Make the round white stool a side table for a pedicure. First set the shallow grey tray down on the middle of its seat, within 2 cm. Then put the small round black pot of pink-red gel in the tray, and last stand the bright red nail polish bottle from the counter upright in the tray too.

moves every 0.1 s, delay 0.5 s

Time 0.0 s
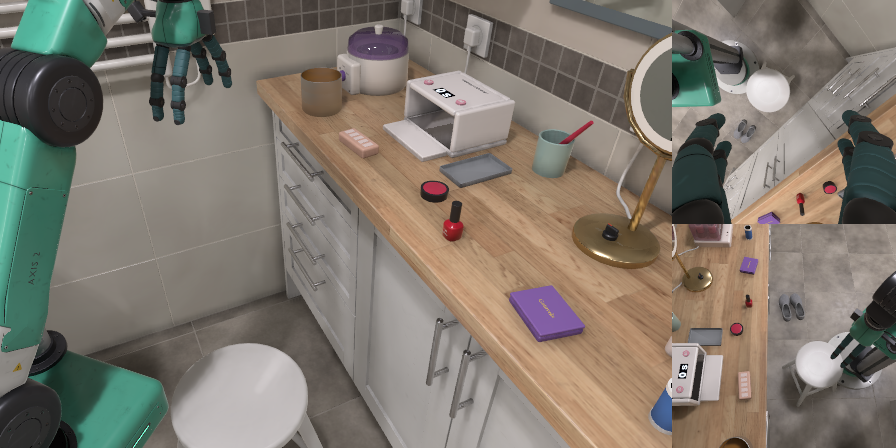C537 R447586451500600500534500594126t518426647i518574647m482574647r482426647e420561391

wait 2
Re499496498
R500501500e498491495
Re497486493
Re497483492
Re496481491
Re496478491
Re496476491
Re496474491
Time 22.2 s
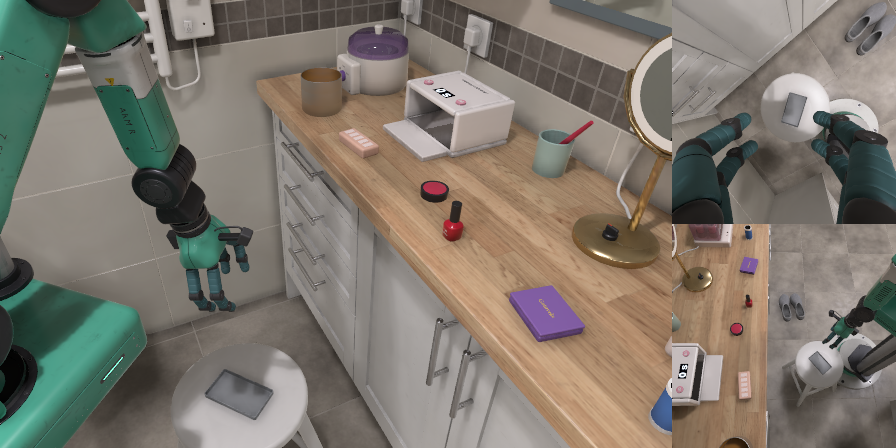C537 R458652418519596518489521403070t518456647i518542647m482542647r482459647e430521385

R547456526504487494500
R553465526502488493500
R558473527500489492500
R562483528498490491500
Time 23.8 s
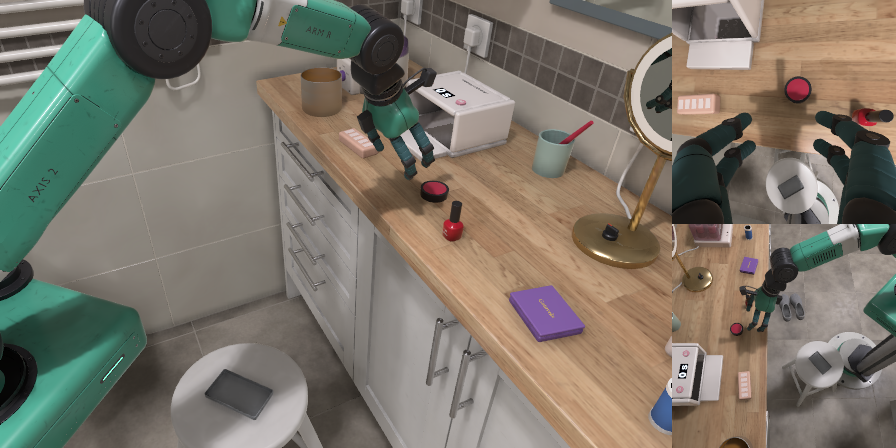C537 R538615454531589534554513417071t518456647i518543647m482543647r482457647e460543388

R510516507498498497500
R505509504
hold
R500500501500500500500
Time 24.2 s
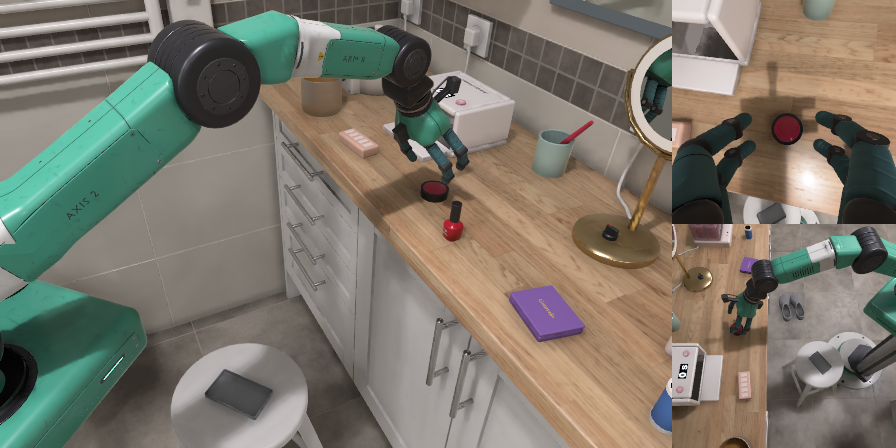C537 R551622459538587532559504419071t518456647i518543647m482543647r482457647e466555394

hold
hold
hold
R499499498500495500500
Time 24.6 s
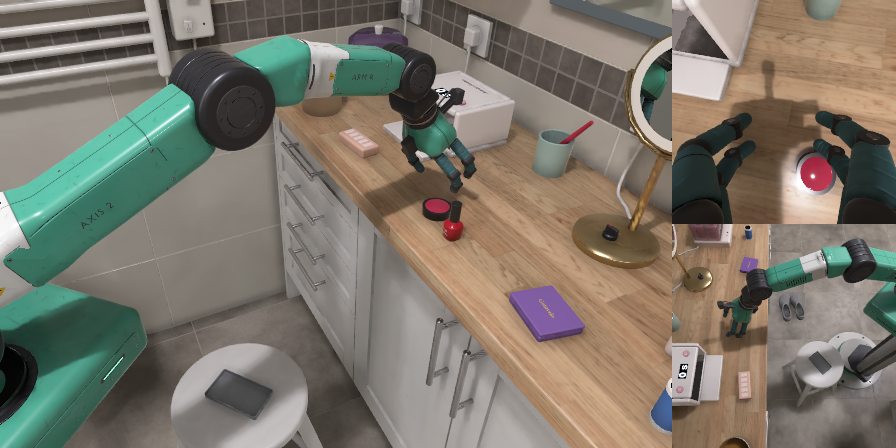C537 R554627461540587530560500420071t518456647i518543647m482543647r482457647e469564397

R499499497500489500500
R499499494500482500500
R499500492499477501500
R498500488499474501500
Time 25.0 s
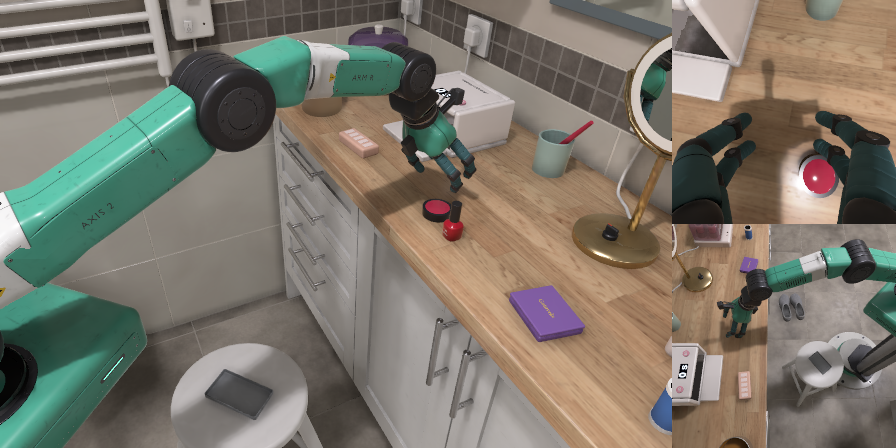C537 R554627461540587530561500420071t518456647i518543647m482543647r482457647e470565397

R498500485499473501500
R497499482500473501500
R497500481500474501500
R497500482499478501500
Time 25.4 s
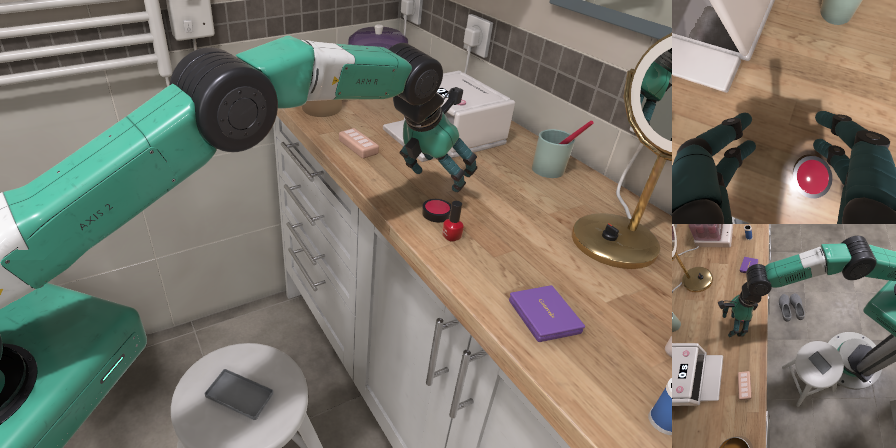C537 R553627460532587537576500435071t518457647i518543647m482543647r482457647e471564394

R497500483499483500500
R498500486499488500500
R498500489500492500500
R499500493
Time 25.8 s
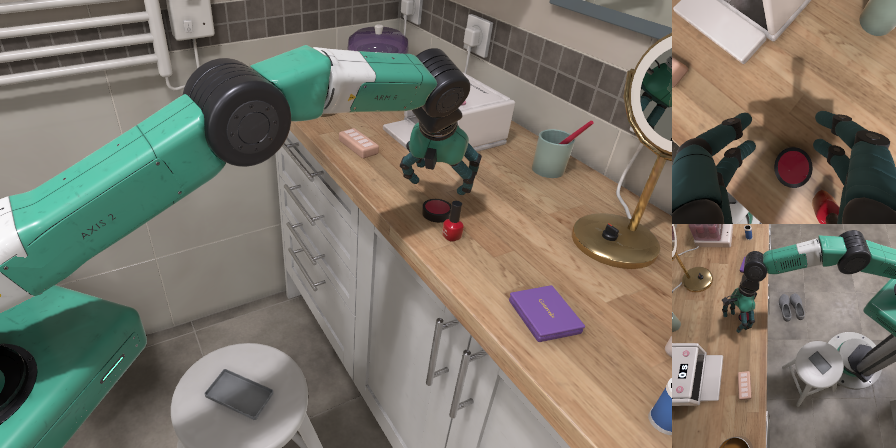C537 R552627454519588544592500461071t518457647i518543647m482543647r482457647e475565389

hold
R500500498
hold
hold
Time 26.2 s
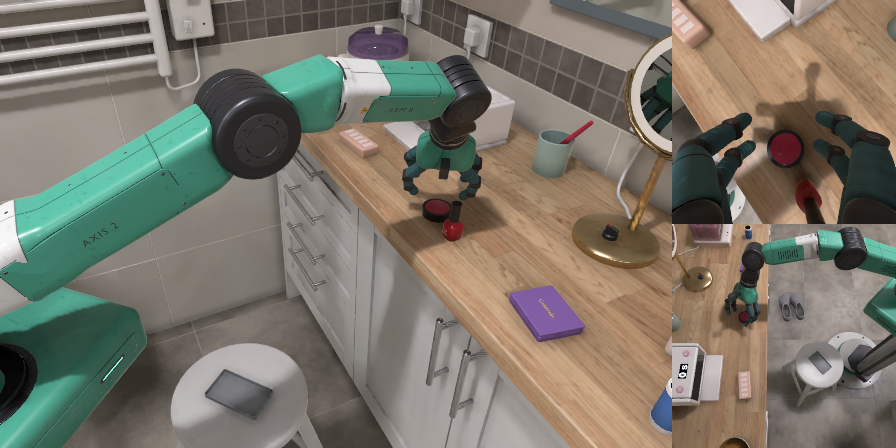C537 R551627448508588546599500483071t518457647i518543647m482543647r482457647e478566384

hold
R500505500i500499500m500499500r500501500
R500511500t500505500i500493500m500493500r500507500
R500516500t500503500i500497500m500497500r500503500
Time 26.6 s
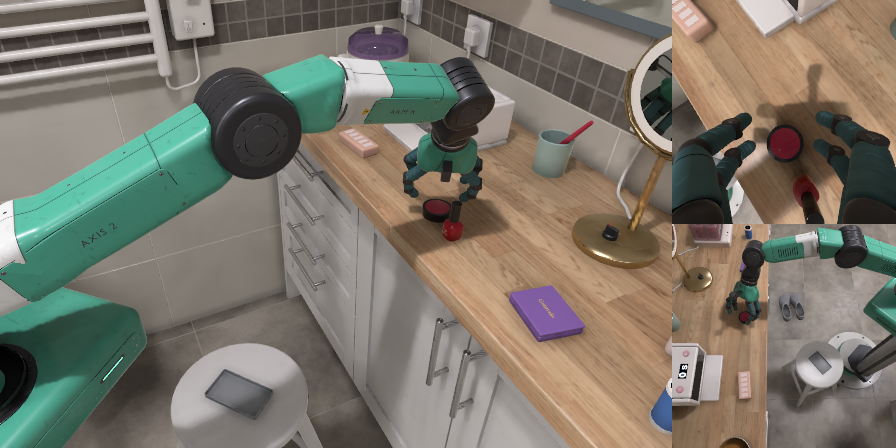C537 R550627447508588547599500484071t518457647i518543647m482543647r482457647e478565383

R501516500t500505499i500493499m500493499r500507499
R500513500t500504500i500496500m500496500r500504500
R500508500t500505500i500495500m500495500r500505500
Rt500505500i500495500m500495500r500505500
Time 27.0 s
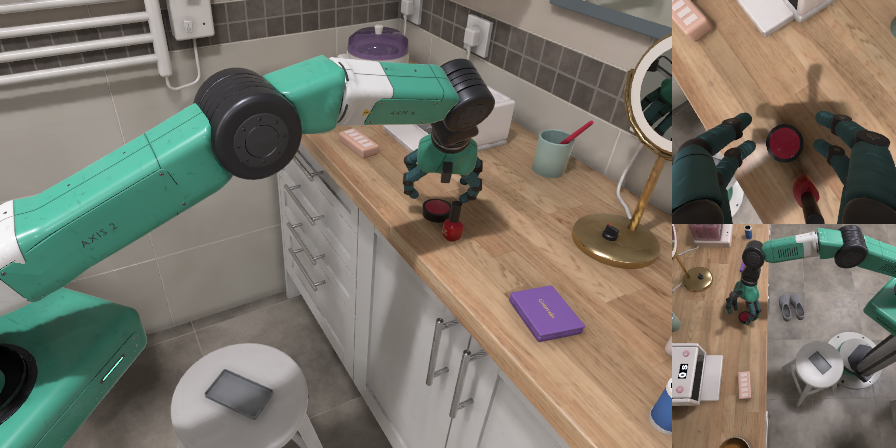C537 R550629447508588546599500484069t518457647i518542647m482542647r482458647e478566383

R500501500t500505500i500495500m500495500
Ri500496500m500496500r500505500
Rt500507499i500489498m500488498r500512498
Rt500512497i500483496m500481496r500519496
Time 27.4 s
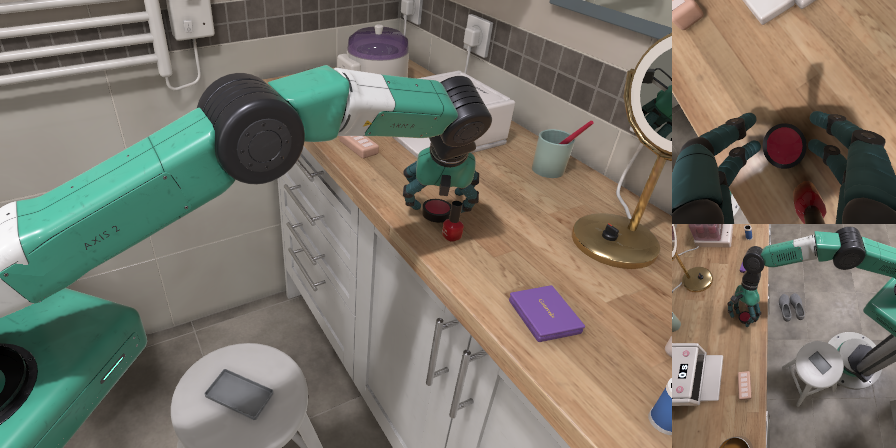C537 R550634447508588546599500484058t518463646i518536646m482536646r482464646e479567384

Rt500500501i500501500m500498500r500501500
Rt500496501i500507502r500501500
hold
hold
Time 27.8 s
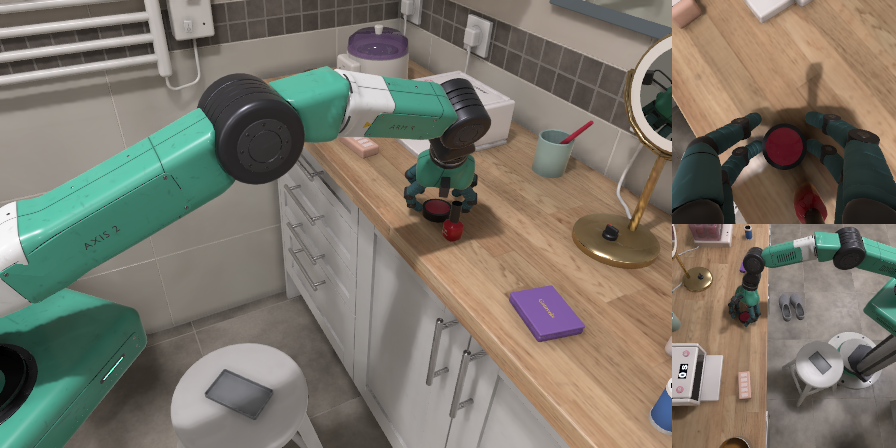C537 R550634447508588546599500484045t518469646i518530646m482533647r482467647e479567384

R500496500m500497500r500503500
R500491500
R500483500m500496500r500504500
R500478500
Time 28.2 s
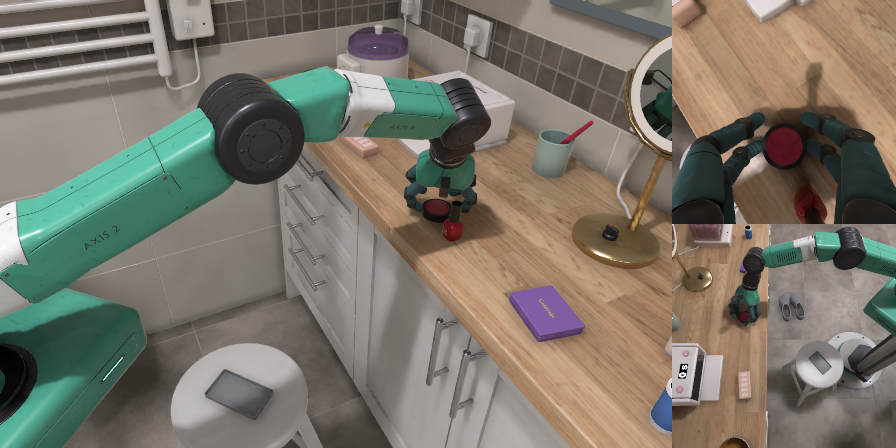C537 R550634447508588546599500484044t518470647i518529646m482533647r482467647e479567384

R500476500500499501500m500495499r500505499
R500479500
R500487500
Rm500495499r500505499
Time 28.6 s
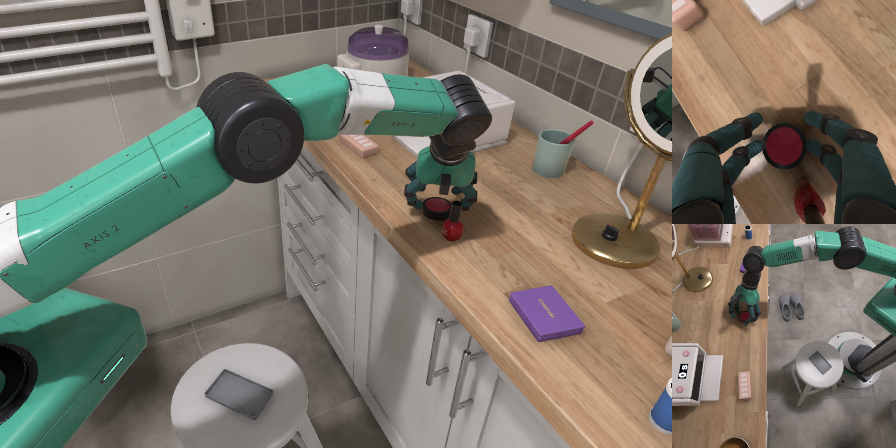C537 R550631447508588546599500484046t518469647i518531647m482533647r482467647e479566384

Rr500506499
Rm500494499
hold
R498497500
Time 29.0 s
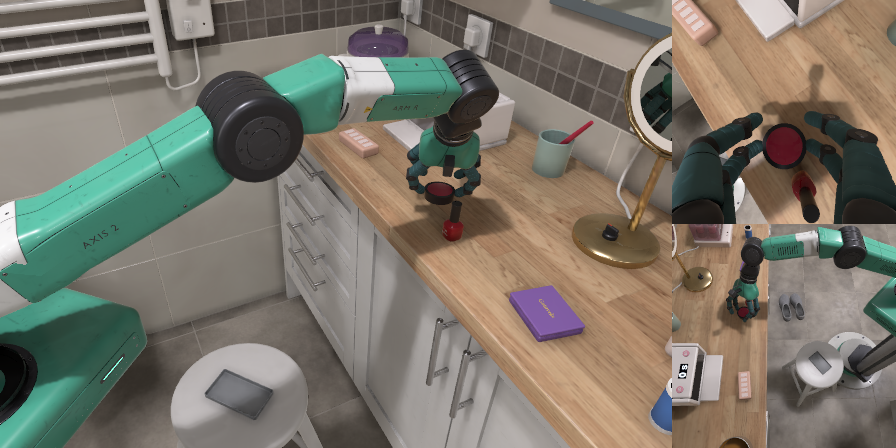C537 R550623447507588547599501485046t518469647i518531647m482533647r482467647e479566383

R493493498500501500500m500493499r500507499
R486488497m500493498r500507498
R478484494499502500500
R470483492499503500500r500507498
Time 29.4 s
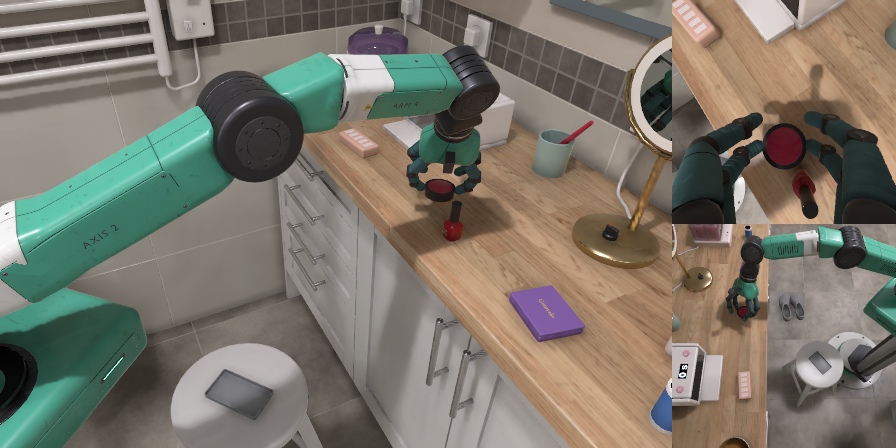C537 R550623447507588547599501485046t518469647i518531647m482533647r482467647e479566383

R463482490500505500500m500493499r500508499
R456484488500506500500m500492499r500508499
R451486486500508500500
R446491485499510500500
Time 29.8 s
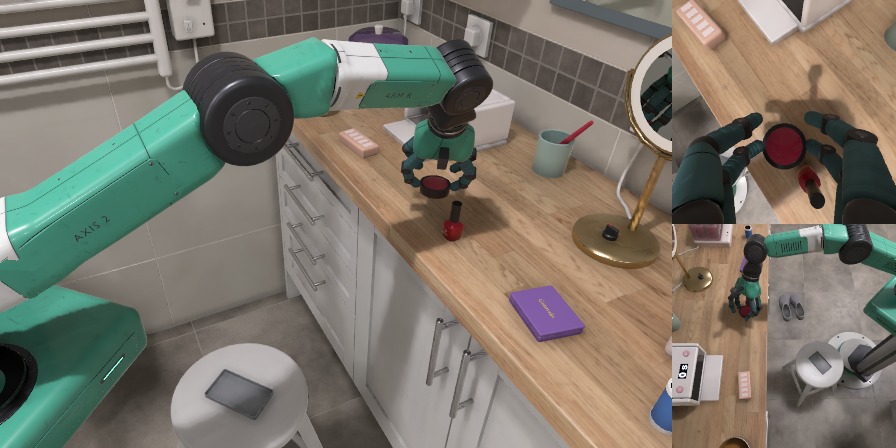C537 R547620446507588547599501484046t518469647i518531647m482533647r482467647e476561383

R442494483499513501500
R440497483499513501500m500491499r500509499
R439498482500513501500
R439501482500513500500
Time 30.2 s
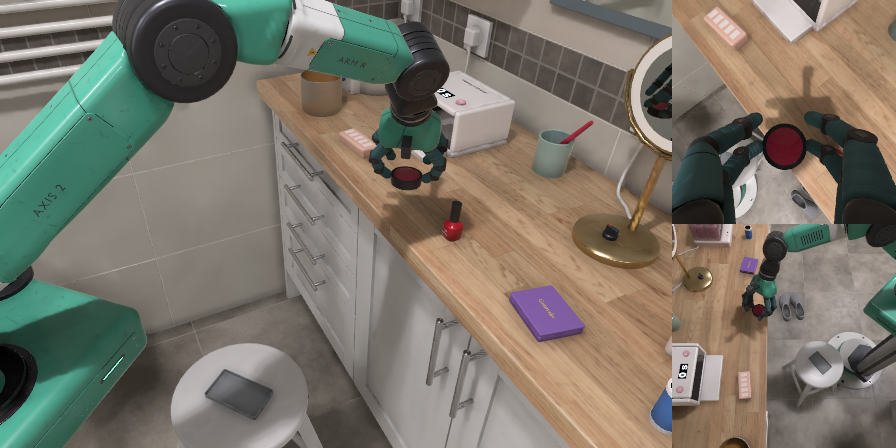C537 R530613442512588546597500475046t518469647i518531647m482533647r482468647e460536378

R439504483499512500500r500509498
R441510484499511501500m500490498
R443518484499511501500
R448529485499511501500r500509498
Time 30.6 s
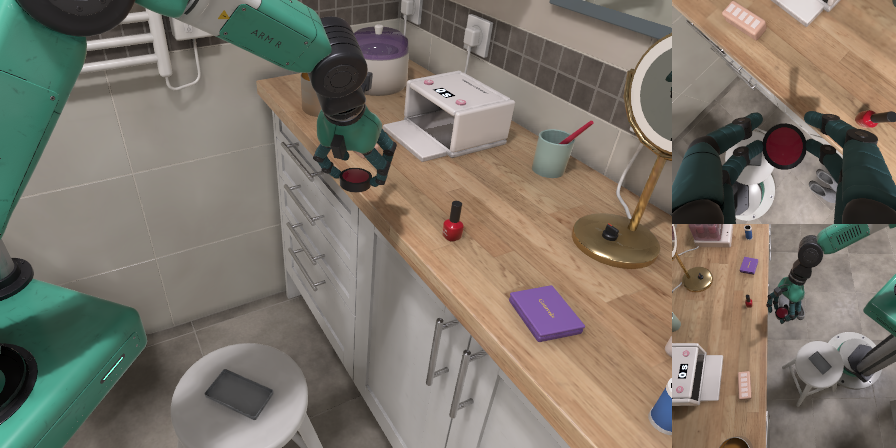C537 R510612437518588544592500461046t518469647i518531647m482532647r482468647e445523373

R454538487499511501500r500510498
R460546489500512501500m500489498
R467551490500512500500
R474555492499512500500
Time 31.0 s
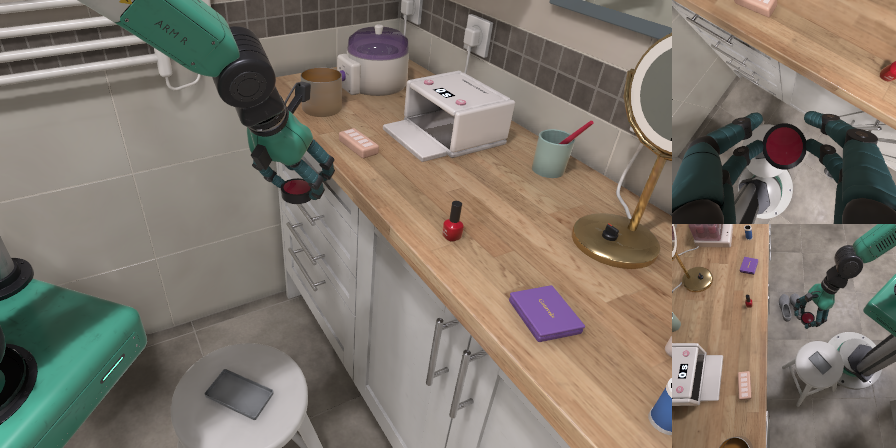C537 R484615430526588540583500445046t518469647i518531647m482532647r482468647e424512366

R480558494499512500500
R485560496499511500500m500489497r500511498
R488561499500509501500
R491561500500506500500
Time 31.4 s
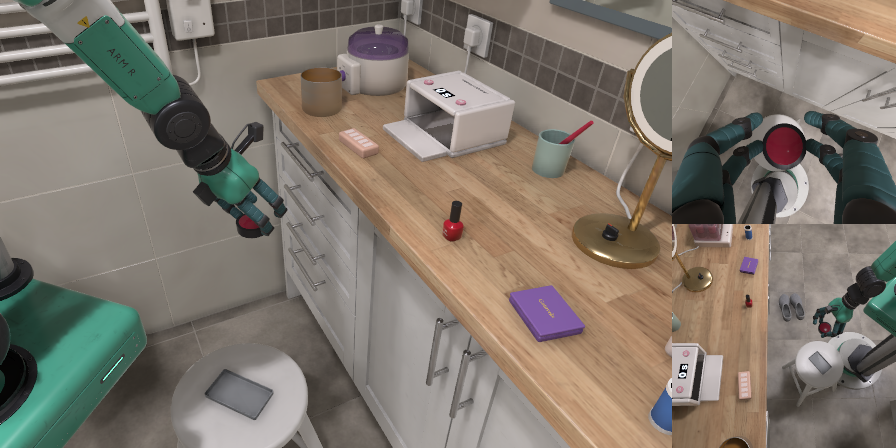C537 R469629426531588536575501434046t518469647i518531647m482532647r482468647e421512369

R492561498m500488498
R492561496500498500500
R492561495500494500500
R494562496500491500500r500512497
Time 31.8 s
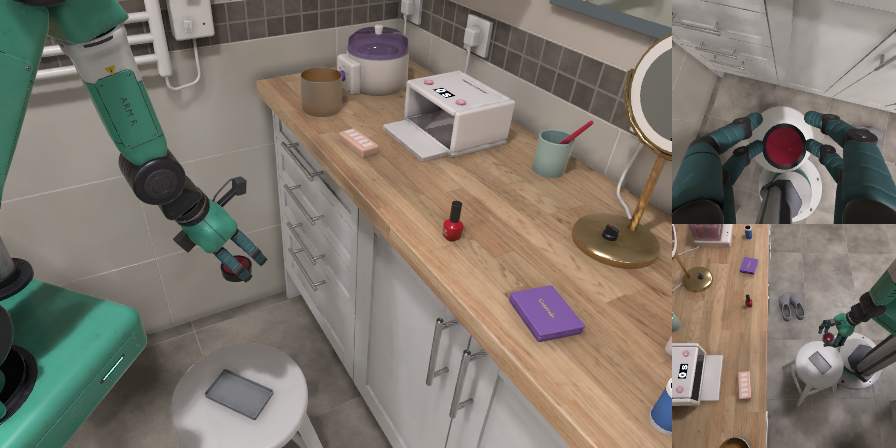C537 R462655424536589529563500422046t518469647i518531647m482532646r482468647e430526392

R496561498500488500500
R497561499501486500500
R498560500501485500500
R498558500500485500500m500487497
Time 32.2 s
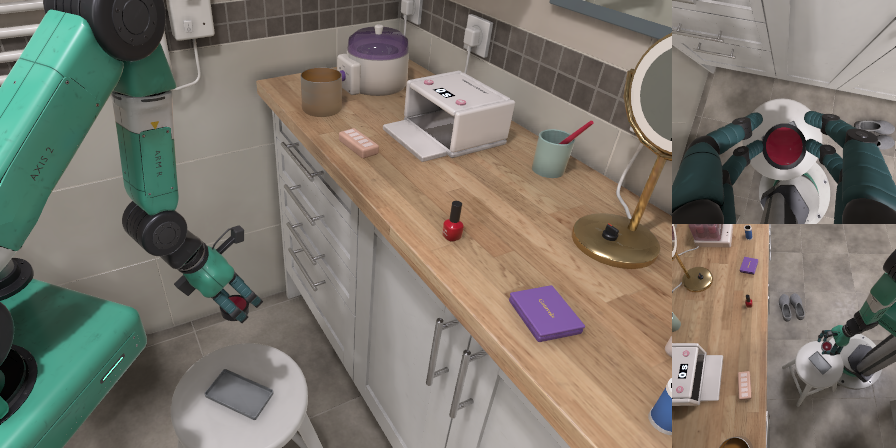C537 R458679423536589530564500423046t518469647i518531647m482532647r482468647e440548412

R499553500500486500500
R500545499500488500500
R500538500500489500500r500513497
R500530500500491500500m500487497
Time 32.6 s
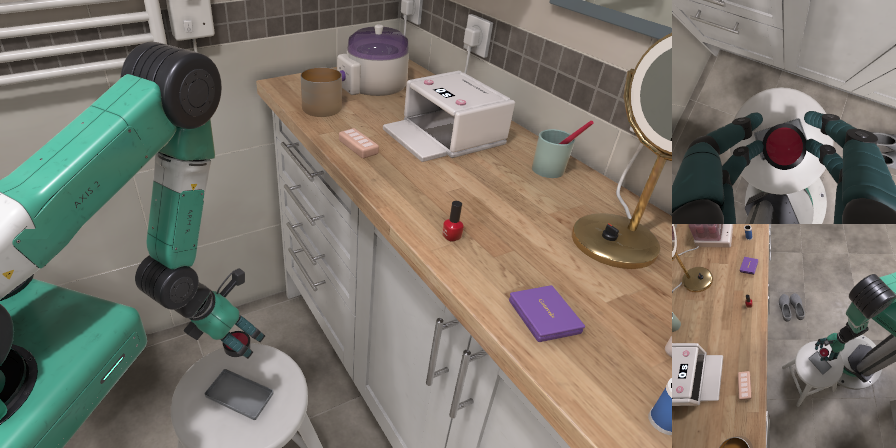C537 R457700423531588535574500433046t518469647i518531647m482532647r482468646e449569419

R499524500500493500500
R499516499500496500500
R500507500500498500500m500486497
hold
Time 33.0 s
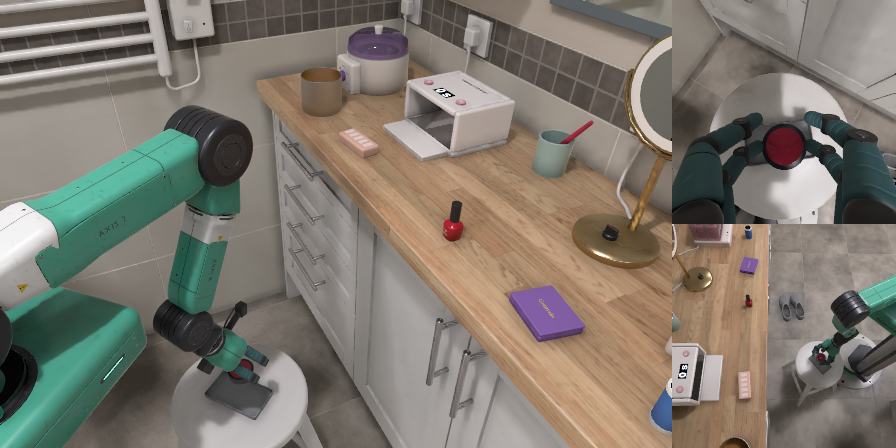C537 R457722423524588540586500449046t518469647i518531647m482532647r482468646e458596419

R500499500
hold
Rr500514497
hold
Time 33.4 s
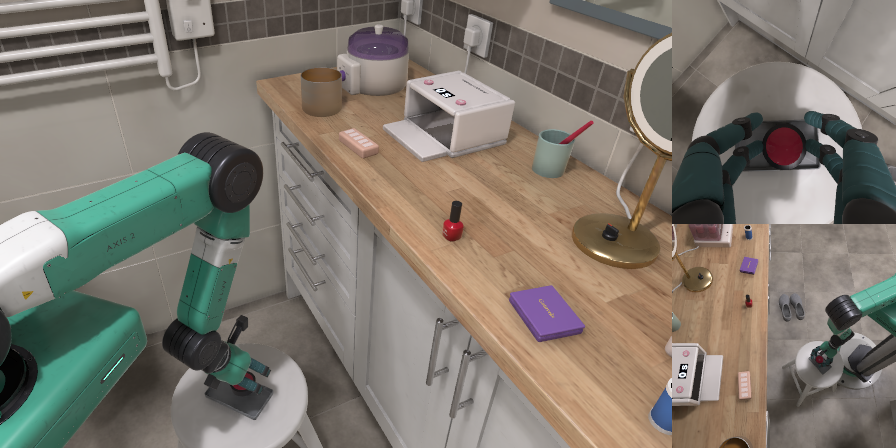C537 R456729423521588542589500455046t518469647i518531647m482532647r482468646e460603418

R500502500
R499507499
R499511499m500485497
R499513499
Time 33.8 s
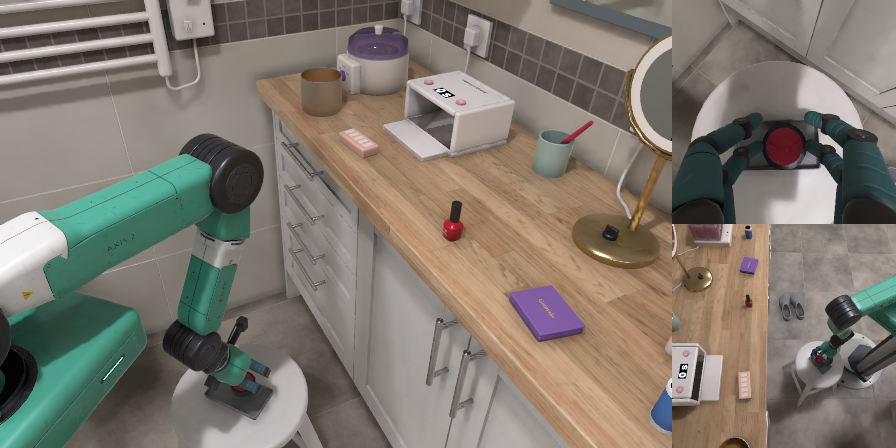C537 R456729423521588542589500455046t518469647i518531647m482532647r482468646e460603418

R499513499500499500500r500515498
R499512499
R500509500
R500506500r500515497
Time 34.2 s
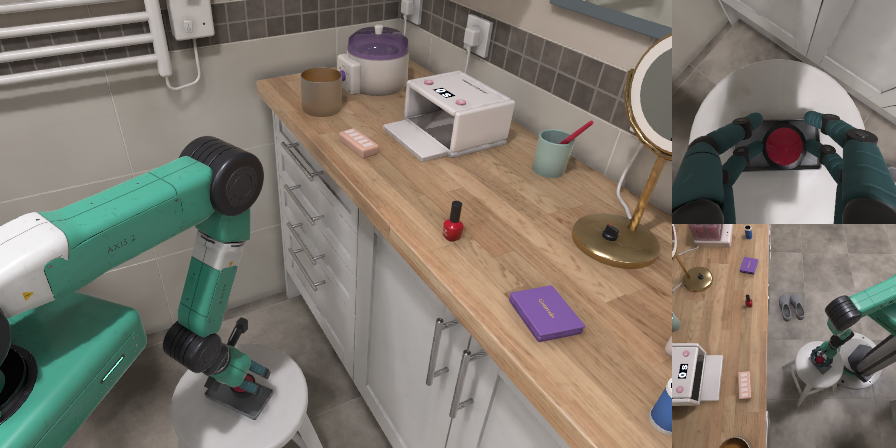C537 R456731423521588542589500455046t518469647i518531647m482532647r482468646e460605418

hold
Rm500485497
Rr500515496
hold
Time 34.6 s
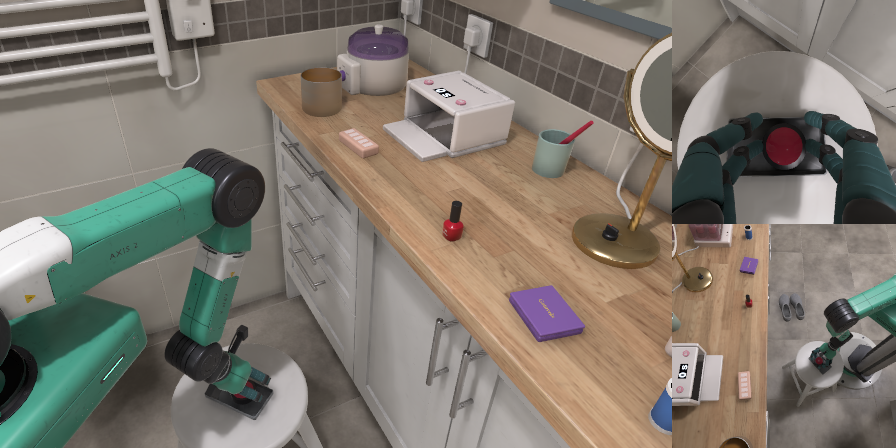C537 R456735423521588542590500456046t518469647i518531647m482532647r482468647e460609418

hold
R500501500t500491500i500509500m500494498r500506498
R500502500m500495499r500504498
Rm500497499r500503498
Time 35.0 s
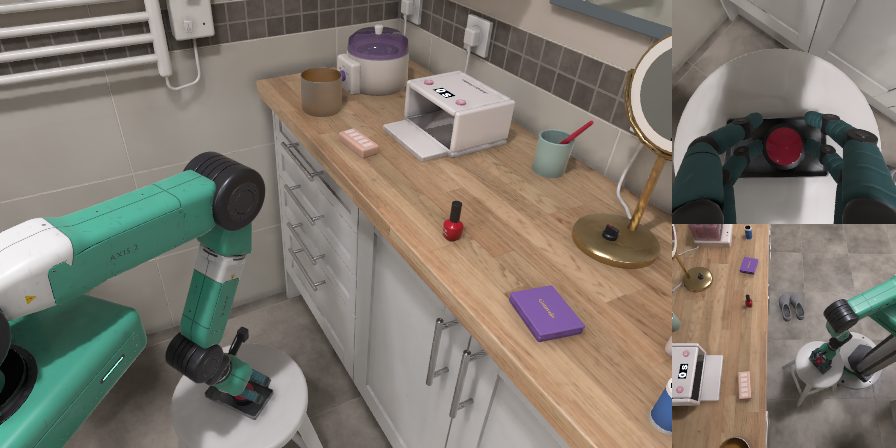C537 R456736423521588542590500456046t518469647i518531647m482532647r482468647e461610418

Rm500498499r500502499
Rm500500499r500501500
Rm500501500r500499500
Rm500502500r500498500
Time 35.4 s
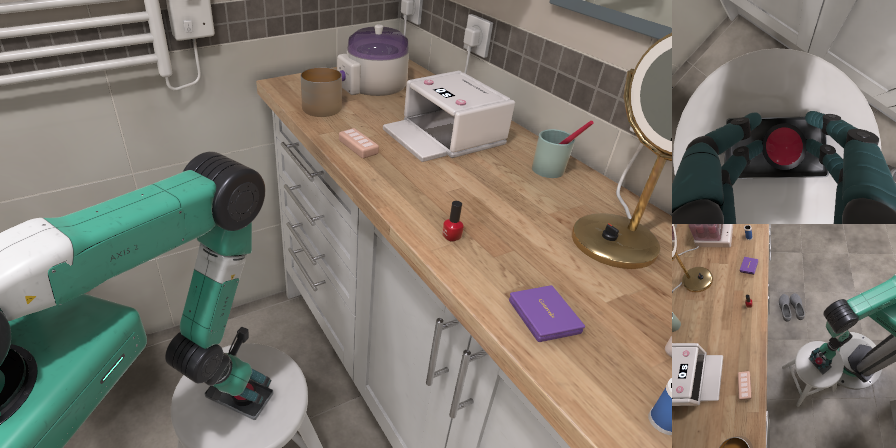C537 R456736423521588542590500456058t518463647i518536647m482532646r482468646e460610418

Rm500503501r500497501
Rm500504501r500496501
Rm500505501r500495501
Rm500505500
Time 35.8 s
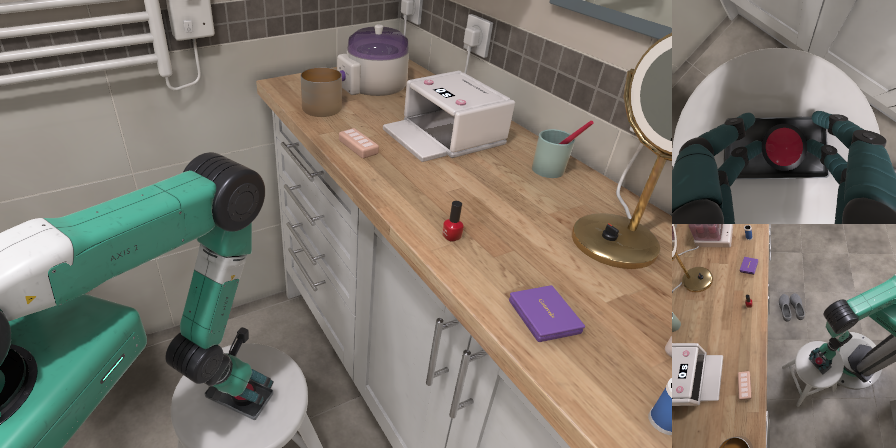C537 R456736423521588542590500456063t518460647i518539647m482534646r482467646e460611418

Rm500504500r500496500
Rm500504500r500496500
Rm500501500
hold
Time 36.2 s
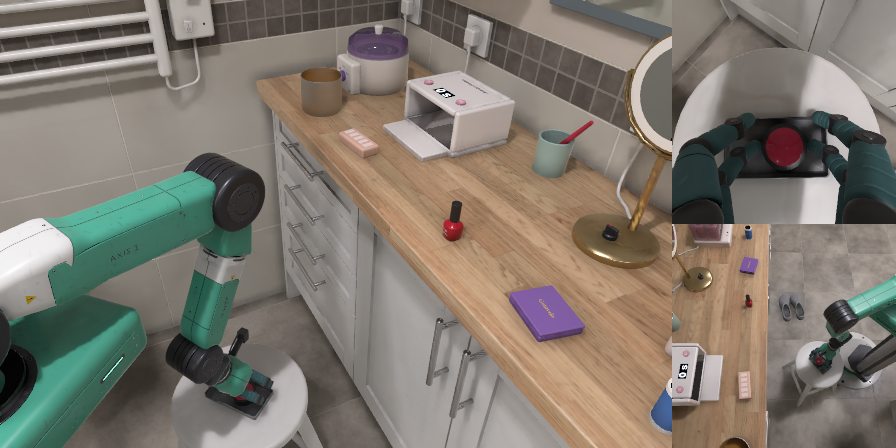C537 R456736423521588542590500456063t518460647i518539647m482536646r482464646e460611418

hold
R501493501m500499500
R502485503
R502474503499501501500r500501500
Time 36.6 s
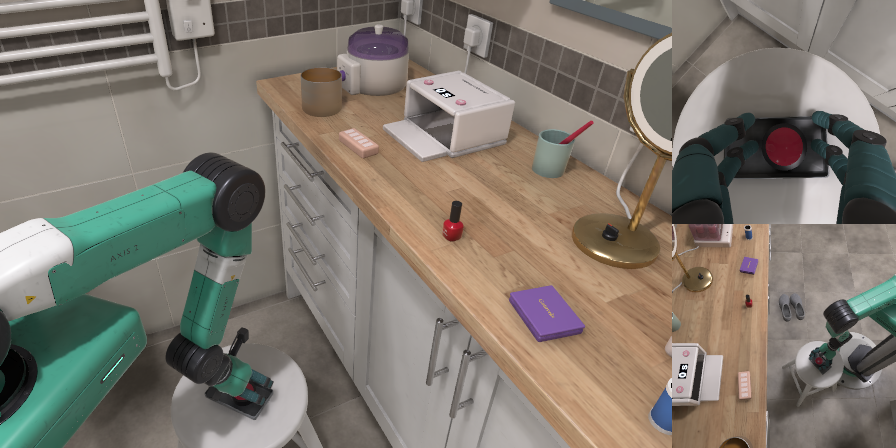C537 R456736423521588542590500456063t518460647i518539647m482541647r482459646e460611418

R500466501497501502500
R500454500495502503500
R500445500492502505500t500505500i500495500m500495500r500505500
R501436501490503506500
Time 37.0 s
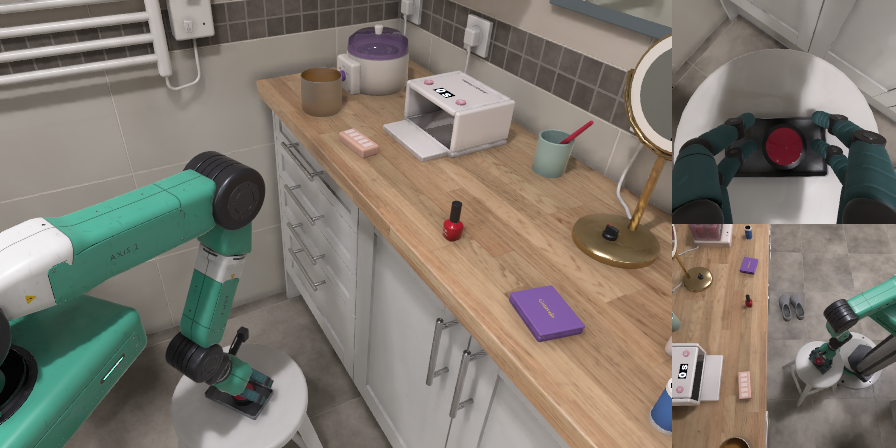C537 R456734423521588542590500456063t518460647i518539647m482540647r482458646e461608418

R501432501490504506500t500505500i500495500m500495500r500505500
R501429501490505505500t500501500m500498500r500502500
R502429501490506505500t500506499i500491499m500491499r500509499
R503429502491506504500t500503500i500496500m500496500r500504500
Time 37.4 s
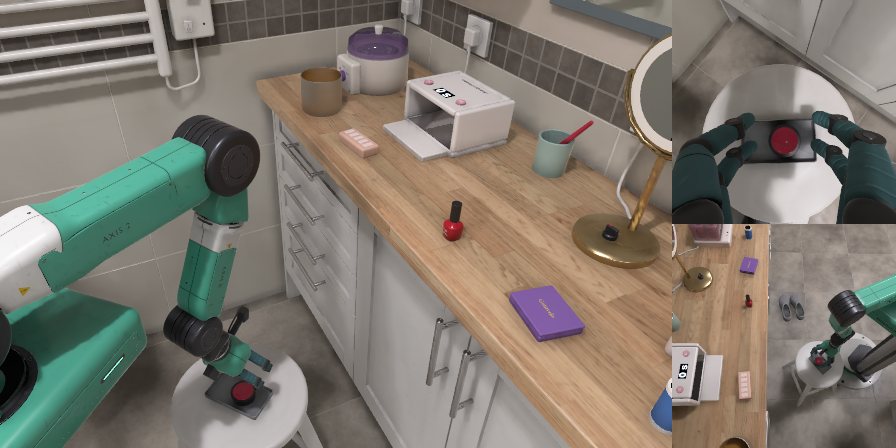C537 R456717423518592536589501454062t518461647i518539647m482539647r482460646e459588418

R505429502492506504500t500501500i500501500m500500501r500501500
R507430502494507503500t500498500m500503500
R510430502495507503500t500498500m500503500
R512431502496508502500
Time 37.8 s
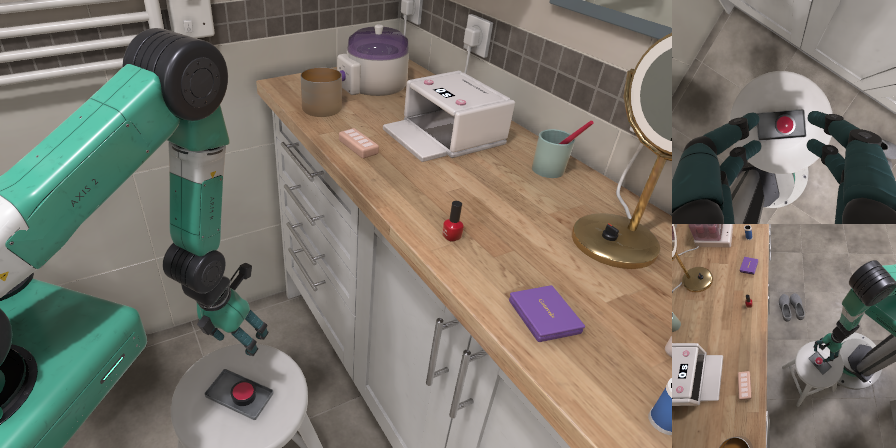C537 R456691423513596523585501448051t518466646i518533647m482534646r482465646e450555410

R515432502497507502500
R520433502498508501500
R525434502500508500500
R531438502501508499500
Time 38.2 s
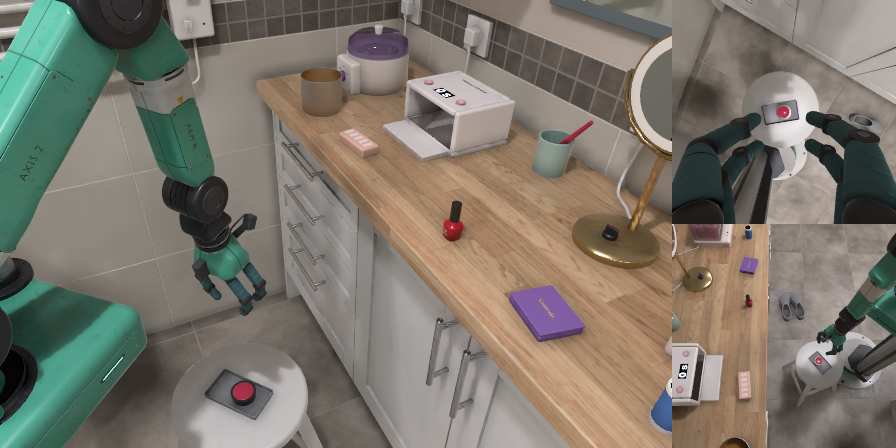C537 R459664423511598514580500441051t518467646i518533647m482533647r482467646e437530395

R537442503502508498500
R545449503502508497500
R552457504502508496500
R560469505502509496500
